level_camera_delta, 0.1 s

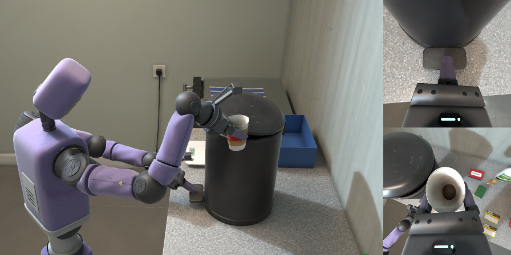R 124 590 941, 73 60 31, 39 1 -92, 52. L 9 966 1145, 79 60 -12, -15 1 -99, 0. Camera 1930, 0 53 85, 100 0 0

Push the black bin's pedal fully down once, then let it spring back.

R502501501500500500499 L500519501500500502500
